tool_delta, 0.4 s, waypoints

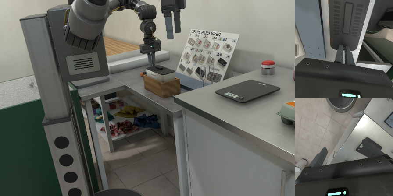R 75 169 1037, 0 100 0, 30 0 95, 110. L -23 428 1621, 0 100 0, -94 0 -35, 7. Base. Camera 568, -4 36 93, 99 12 0

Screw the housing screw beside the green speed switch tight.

R499500500 L501500500501500610493 B500500500
